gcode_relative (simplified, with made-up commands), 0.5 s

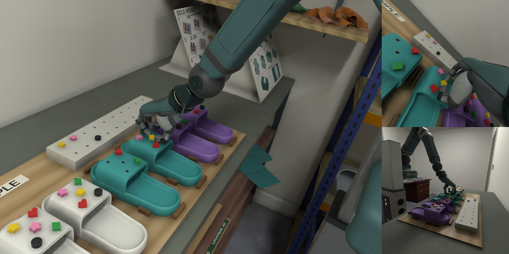R 13 -563 73, -8 -2 -100, 0 -100 2, 5, tips 17 32 107, 18 60 108, 6 44 67. Base. Camera 562 -154 518, -76 -42 -50, -56 81 16

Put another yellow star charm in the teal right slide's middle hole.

G91 G1 X0.0 Y0.0 Z0.0 A0.0 B0.0 C0.0 S15.3
M100 (thumb) -0.4 -3.5 0.1
M100 (index) -1.4 8.8 -0.2
M100 (middle) 0.0 -0.4 6.7
